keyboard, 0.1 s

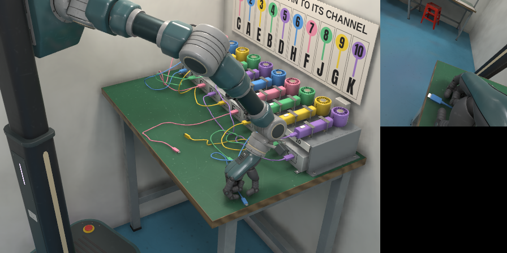R 151 892 983, 12 98 -19, -95 5 -32, 11, tips 17 28 106, 17 66 108, 6 43 74, -10 40 66, -22 39 60. Base. Camera 892, 0 55 83, 100 0 0

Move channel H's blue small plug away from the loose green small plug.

> f2 x1
